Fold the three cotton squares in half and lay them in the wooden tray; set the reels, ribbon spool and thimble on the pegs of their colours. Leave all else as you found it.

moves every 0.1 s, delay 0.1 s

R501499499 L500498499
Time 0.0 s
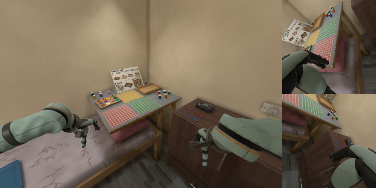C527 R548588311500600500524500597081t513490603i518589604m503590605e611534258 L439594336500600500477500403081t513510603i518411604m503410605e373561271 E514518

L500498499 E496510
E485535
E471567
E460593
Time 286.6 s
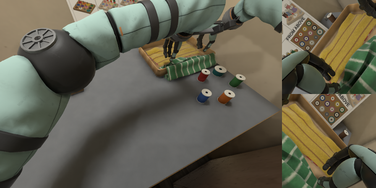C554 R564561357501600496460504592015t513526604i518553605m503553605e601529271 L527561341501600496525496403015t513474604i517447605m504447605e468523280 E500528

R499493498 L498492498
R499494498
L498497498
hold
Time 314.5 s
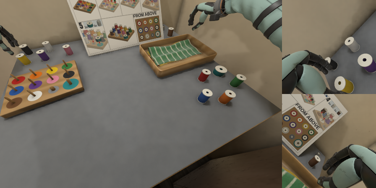C554 R557550384486593534463463585014t513526604i517553605m504553605e589533279 L369557349500600500540500408051t513493604i518429605m503429605e379524253 E500528

hold
hold
L501498499
hold
L502502499
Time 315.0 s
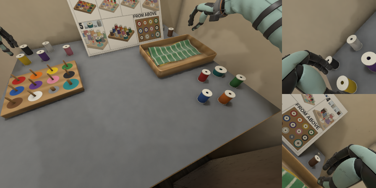C554 R557550384486593534463463585014t513526604i517553605m504553605e589533279 L368558350500600500540500408051t513493604i518429605m503429605e380523254 E500528

L502507499
L502511499
L502514500
L502514500500500501500
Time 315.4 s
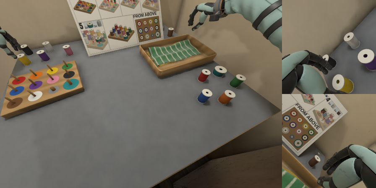C554 R557550384486593534463463585014t513526604i517553605m504553605e589533279 L368564350500600500540500408051t513493604i518429605m503429605e379525254 E500528

L502511499
L502507499
L501504499
L501501499
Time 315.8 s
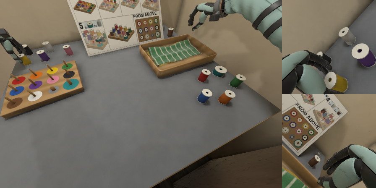C554 R557550384486593534463463585014t513526604i517553605m504553605e589533279 L369568350499600500540500408051t513493604i518429605m503429605e379527254 E500528

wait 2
L501498498
hold
Lt500494500i500505500m500505500
hold
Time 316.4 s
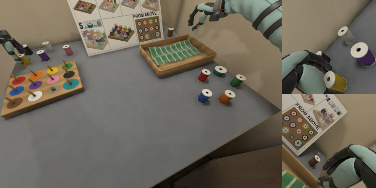C554 R557550384486593534463463585014t513526604i517553605m504553605e589533279 L369568350499600500540500408049t513492604i518430605m503430605e379527254 E500528

Li500505500m500505500
Lt500496500i500505500m500505500
Lt500496500i500505500m500505500
Lt500496500i500505500m500505500
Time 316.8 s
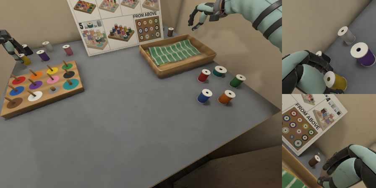C554 R557550384486593534463463585014t513526604i517553605m504553605e589533279 L369568350499600500540500408036t513486604i517437605m503437605e379527254 E500528

Lt500496500i500505500m500505500
Lt500496500i500505500m500505500
Lt500496500i500505500m500505500
Lt500496500i500505500m500505500
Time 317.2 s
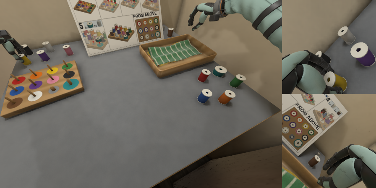C554 R557550384486593534463463585014t513526604i517553605m504553605e589533279 L369568350499600500540500408026t513482605i517443605m503443605e379527254 E500528

Lt500501500i501500500m500503500
Lt500495499i500503499m500501499
Lt501489497i500506498m500502498
Lt501484496i499509497m500504498
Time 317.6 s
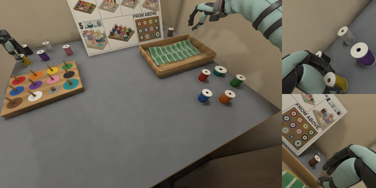C554 R557550384486593534463463585014t513526604i517553605m504553605e589533279 L369568350499600500540500408024t513481604i518444605m503444605e379527254 E500528

Lt501486497
Lm500505499
Lt501491498i500505499m500504499
hold
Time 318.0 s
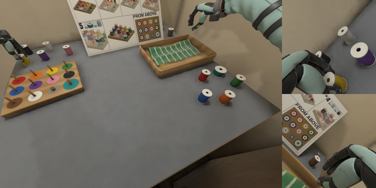C554 R557550384486593534463463585014t513526604i517553605m504553605e589533279 L369568350499600500540500408023t513480604i517445605m503444605e379527254 E500528

hold
Li500506499m501503499
L501498499
L502498499
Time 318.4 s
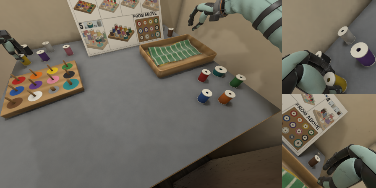C554 R557550384486593534463463585014t513526604i517553605m504553605e589533279 L369568350499600500540500408023t513480604i518444605m504444605e379527254 E500528

L503498499
hold
hold
L501488498500500499500
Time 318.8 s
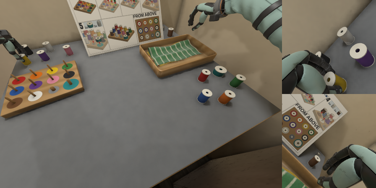C554 R557550384486593534463463585014t513526604i517553605m504553605e589533279 L369568351499600500540500408023t513480604i518444605m504444605e379527254 E500528

L502478497501500498500
L506471495
L510468492501500499500
L519470487
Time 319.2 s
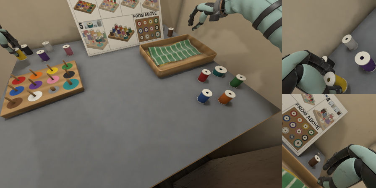C554 R557550384486593534463463585014t513526604i517553605m504553605e589533279 L372558349502600501540501408023t513480604i518444606m504444605e379523252 E500528

L526475484
L530484483
L532493484t501489498i499507498m500504499
L535496485t501488497i499508497m500505498
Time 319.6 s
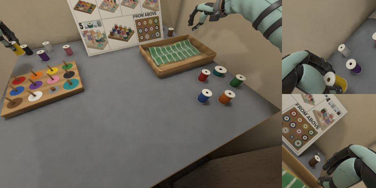C554 R557550384486593534463463585014t513526604i517553605m504553605e589533279 L384551342501600502540501408023t513480604i518444605m504444605e376520247 E500528

L537497485t501487497i499509497
L537498485e503493501
L536499485i500508498e504493503
L531501487e503498504
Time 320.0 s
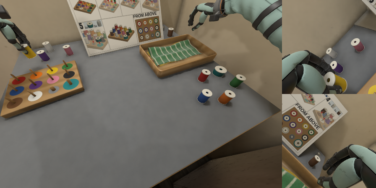C554 R557550384486593534463463585014t513526604i517553605m504553605e589533279 L400550336501600502540501408023t513480604i518445605m504444605e376518246 E500528

L526504489
L519505492
L513505494
L507502496t501489498i499507498m500504499
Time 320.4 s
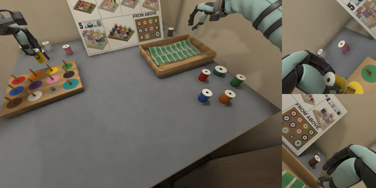C554 R557550384486593534463463585014t513526604i517553605m504553605e589533279 L408553333502600502540501408023t513480604i518445605m504444605e377517246 E500528

Lt501491498i499505498m500503499
hold
Li500505499
hold
